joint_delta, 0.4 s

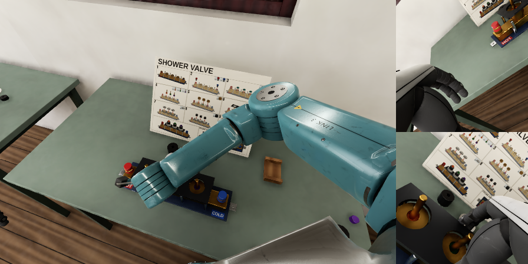R joints 73 9 -108 106 37 -103 141, 389 -34 85, 5 6 -100, 81 -59 1, 79, tips 15 0 125, 24 94 128, 7 92 125. L joints 54 99 -82 125 71 -25 7, 341 390 154, 0 0 -100, -90 44 0, 56, tips 15 -11 124, 24 -82 126, 6 -83 125. Torso joints 409. Base. Head -19 50. Camera 111 -25 622, 61 -20 -77, -32 -95 0

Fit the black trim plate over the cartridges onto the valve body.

R495500496495494505501485t502534499i500493501m500482497 L500500500500500500500499t501501500i500500500m500500500 B500500500
